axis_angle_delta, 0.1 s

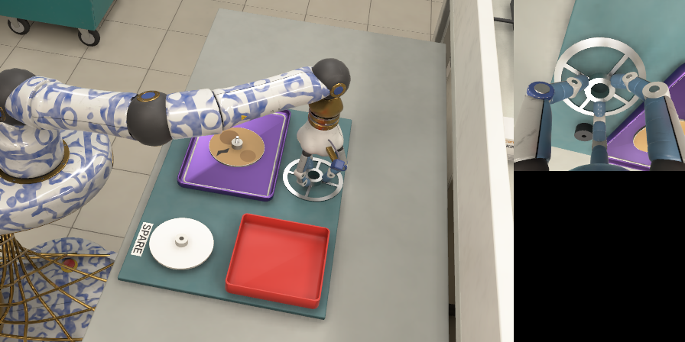R 632 -199 27, 1 0 -100, -90 44 -1, 33, tips 0 -24 146, 22 12 146, -22 13 146. Base. Camera 229 -1126 1057, 20 67 -72, 97 -23 6

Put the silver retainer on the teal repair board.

position: 0.0 0.0 -0.2; rotation: 0.60 0.80 0.03 0.6; gripper: 1.8; thumb: 0.0 1.2 -0.4; index: -1.5 -0.9 -0.7; middle: 1.5 -0.8 -0.7
base: 0.0 0.0 0.0
